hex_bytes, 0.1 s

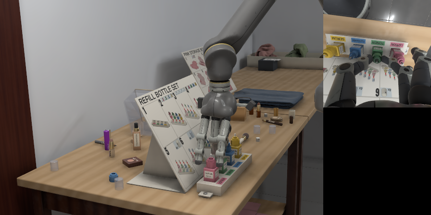R 156 443 1288, 0 100 0, -41 0 -91, 20, tips 0 -23 175, 30 100 174, 0 21 178, -30 101 174. Base. Camera 543, -1 24 97, 100 3 0

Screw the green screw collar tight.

7FF80C8037FC800A65F668007D481B8008177FE80084B82A800800800800800800
